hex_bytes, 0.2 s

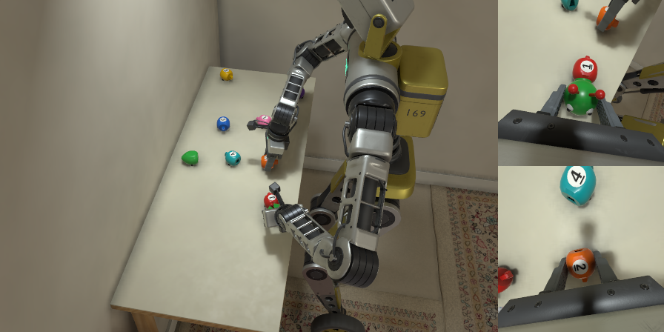R 63 1136 1091, -21 98 -1, -3 0 100, 47. L 82 1134 873, -16 74 65, 97 0 23, 55. Base. Camera 1898, 0 73 69, 100 0 0

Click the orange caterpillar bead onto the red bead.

8287A77CA8727FE5E6B1D8008008008008008009E3800800800
